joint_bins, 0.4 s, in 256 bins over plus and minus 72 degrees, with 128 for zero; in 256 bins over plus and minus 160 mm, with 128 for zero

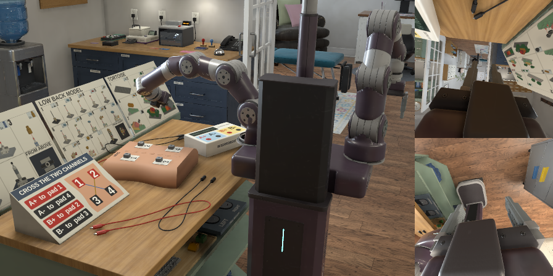R joints 8 0 4 121 0 56 -8, 345 -227 1054, 0 0 -100, 0 -100 0, 94. L joints 79 41 32 50 -116 -66 -119, 338 691 980, 83 -2 -56, 7 99 7, 30. Torso joints 663. Base. Camera -1510 -311 1600, 86 37 -35, 40 -92 0

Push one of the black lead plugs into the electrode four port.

128 129 127 129 128 127 128 255 129 126 132 124 120 118 129 80 130 128 128 128
